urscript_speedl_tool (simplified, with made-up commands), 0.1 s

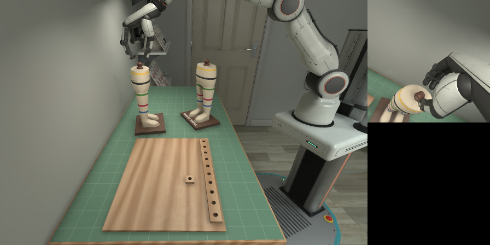R -187 146 822, -5 100 0, -100 -5 4, 35, tips 21 38 177, 34 95 178, 9 95 178, -14 58 90, -30 56 81. Base. Camera 492, 0 50 87, 100 -1 0

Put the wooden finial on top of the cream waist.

speedl(in_tool([-0.001, 0.004, -0.027, 0.00, 0.00, 0.00]), a=5)
rq_move(189)
set_thumb([0.000, 0.000, 0.000])
set_index([0.000, 0.000, 0.000])
set_middle([0.000, 0.000, 0.000])
set_ring([0.001, 0.002, 0.021])
set_little([-0.002, 0.001, 0.020])
set_base([0.000, 0.000, 0.00])
